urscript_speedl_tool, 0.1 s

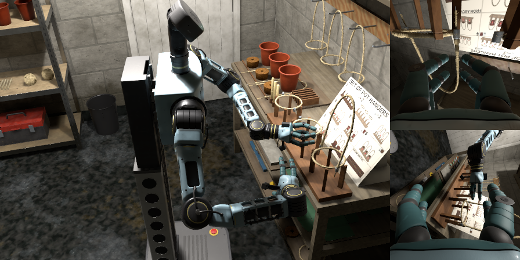R 249 1005 1064, 1 38 92, 19 -91 37, 112, tips 19 -66 131, 19 66 131, -19 66 131, -19 -66 131. L 406 999 1294, 97 -1 -26, 26 1 97, 22, tips 18 19 132, 19 -19 131, -19 -19 131, -19 19 131. Base. Camera 1931, -4 59 81, 100 7 0

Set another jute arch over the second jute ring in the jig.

speedl(in_tool([0.000, 0.000, 0.000, 0.00, 0.00, 0.00]), a=5) # right
rq_move(0) # right
set_thumb([0.000, 0.000, 0.000]) # right
set_index([0.000, 0.000, 0.000]) # right
set_middle([0.000, 0.000, 0.000]) # right
set_ring([0.000, 0.000, 0.000]) # right
speedl(in_tool([-0.015, -0.010, -0.087, 0.00, 0.00, 0.00]), a=5) # left
rq_move(205) # left
set_thumb([0.000, 0.000, 0.000]) # left
set_index([0.000, 0.000, 0.000]) # left
set_middle([0.000, 0.000, 0.000]) # left
set_ring([0.000, 0.000, 0.000]) # left
set_base([0.000, 0.000, 0.00])
